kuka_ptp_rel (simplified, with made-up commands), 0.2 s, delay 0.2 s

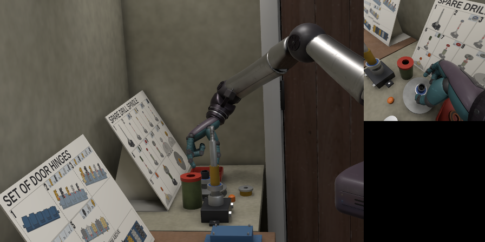R joints 9 67 7 50 39 76 -73, 648 90 94, -41 21 -88, 46 89 0, 34, tips 15 13 124, 15 81 126, 6 44 74, -10 41 66, -21 39 59. Torso joints 674. Base. Camera -562 1080 559, 78 -59 -21, -61 -79 -7

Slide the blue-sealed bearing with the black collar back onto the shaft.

PTP_REL {A1 -0.64, A2 2.06, A3 -1.49, A4 -0.56, A5 1.53, A6 -0.74, A7 -1.62}
GRIP(34.1)
